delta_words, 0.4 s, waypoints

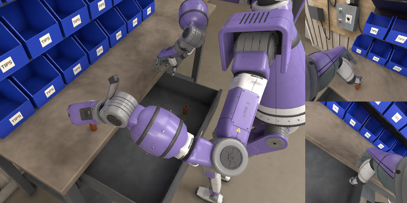R 62 668 817, 4 100 0, -88 3 48, 28, tips 15 17 125, 15 76 125, 6 44 74, -10 40 66. L -219 565 502, -19 71 68, 97 2 25, 30, tips 15 -16 124, 15 -78 125, 6 -43 74, -10 -40 66. Camera 890, 0 73 69, 100 0 0

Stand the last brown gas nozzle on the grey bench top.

R right 96 down 122 near 58 ccw 4 tipright 2 open 2t500499500i500502500m500500500r500500500 L right 0 close 1t500500500i500500500m500500499r500500500
